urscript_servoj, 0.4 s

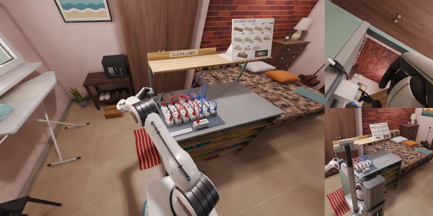R joints -22 57 70 -125 106 12, 761 -20 965, -20 -97 -10, 97 -21 12, 17, tips 24 40 154, 24 94 157, 9 62 105, -14 57 94, -31 56 84. Torso joints 470. Base. Head -15 43. Camera 23 136 1541, 71 -19 -68, -26 -97 0
servoj([-0.3917, 1.0001, 1.2179, -2.1799, 1.8560, 0.2128])
rq_move(224)
set_thumb([0.024, 0.040, 0.154])
set_index([0.024, 0.094, 0.157])
set_middle([0.009, 0.062, 0.105])
set_ring([-0.014, 0.057, 0.094])
set_little([-0.031, 0.056, 0.084])
set_torso([0.470])
set_base([0.000, 0.000, 0.0000])
set_head([-0.2617, 0.7505])

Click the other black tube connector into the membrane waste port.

servoj([-0.4155, 0.9209, 1.2223, -1.9449, 1.6550, 0.2717])
rq_move(223)
set_index([0.024, 0.093, 0.156])
set_little([-0.030, 0.055, 0.084])
